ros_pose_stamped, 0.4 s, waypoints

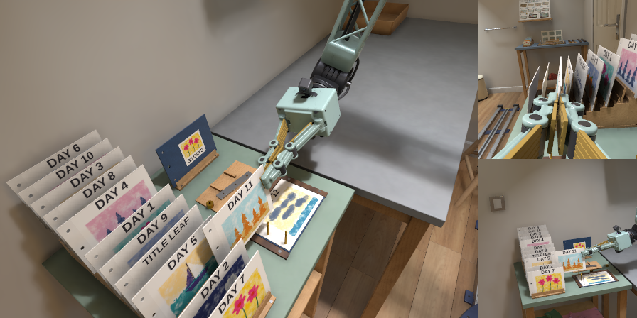R 821 147 154, 14 97 -20, 96 -18 -21, 1. Base. Camera 664 544 574, 36 -66 -66, -90 -42 -7
pose: {position: {x: 0.8211, y: 0.1471, z: 0.1537}, orientation: {x: -0.639, y: -0.440, z: -0.429, w: 0.463}}
gripper: {position: 0.0005}
base: {forward: 0.0000, left: 0.0000, turn_left: 0.000}

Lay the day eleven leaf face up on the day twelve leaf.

pose: {position: {x: 0.8103, y: 0.0725, z: 0.1524}, orientation: {x: -0.682, y: -0.365, z: -0.348, w: 0.530}}
gripper: {position: 0.0000}
base: {forward: 0.0001, left: 0.0005, turn_left: 0.000}
